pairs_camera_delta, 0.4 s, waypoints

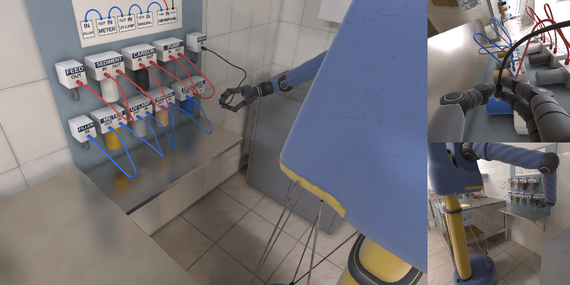R 55 -207 1494, -92 34 -21, -24 -89 -40, 6, tips 0 -16 176, 15 12 178, -15 14 178. Base. Camera 1644, 4 -82 -57

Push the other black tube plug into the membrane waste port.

position x=-61 y=-49 z=+22 rotation rx=+28.1 ry=-7.5 rz=-12.8 grip=-6 thumb thumb_x=+0 thumb_y=+16 thumb_z=-7 index index_x=+0 index_y=-12 index_z=-5 middle middle_x=+0 middle_y=-13 middle_z=-5 | base forward=+0 left=+0 turn_left=+0.0
